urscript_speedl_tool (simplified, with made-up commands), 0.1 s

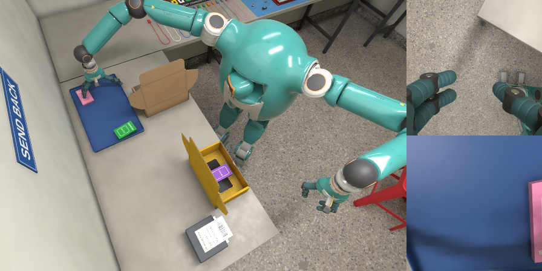R -464 939 765, 2 100 2, -90 2 -43, 126, tips 0 -93 134, 12 93 134, -12 92 134. L 410 766 182, -3 100 -5, -80 0 60, 40, tips 0 29 145, 12 -28 147, -12 -28 146. Base. Camera 956, 4 88 48, 100 -5 0

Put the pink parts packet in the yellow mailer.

right: speedl(in_tool([0.003, -0.078, 0.001, 0.00, 0.00, 0.00]), a=5)
right: rq_move(0)
right: set_thumb([0.000, 0.000, 0.000])
right: set_index([0.000, -0.011, 0.002])
right: set_middle([0.000, 0.000, 0.000])
left: speedl(in_tool([0.000, 0.000, 0.000, 0.00, 0.00, 0.00]), a=5)
left: rq_move(175)
left: set_thumb([0.000, 0.000, 0.000])
left: set_index([0.000, 0.000, 0.000])
left: set_middle([0.000, 0.000, 0.000])
set_base([0.000, 0.000, 0.00])
